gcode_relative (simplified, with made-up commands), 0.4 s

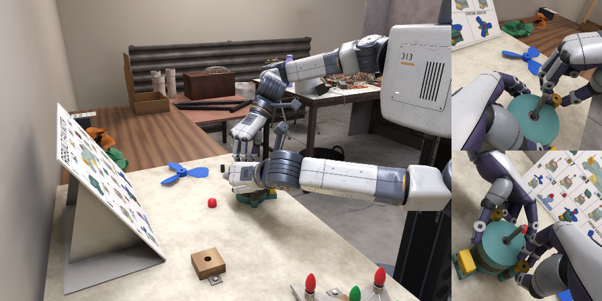R 558 -161 82, 6 3 -100, 93 35 6, 12, tips 14 32 124, 24 61 125, 5 59 125, -10 40 59, -21 40 54. L 579 -109 63, -49 -62 -61, -78 62 0, 78, tips 15 2 124, 23 -90 126, 6 -90 125, -10 -43 56, -22 -42 50. Base. Camera 942 578 462, -36 -85 -38, -92 40 -2

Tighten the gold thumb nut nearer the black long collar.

T1 G91 G1 X-0.2 Y-0.4 Z0.7 A0.0 B0.0 C-5.0 S0.0
T1 M100 (thumb) 0.6 2.6 -1.3
T1 M100 (index) -0.1 -1.5 -0.3
T1 M100 (ring) 0.1 0.9 -2.2
T1 M100 (little) -0.5 1.3 -2.5
T2 G91 G1 X0.0 Y0.0 Z0.0 A0.0 B0.0 C0.0 S62.8
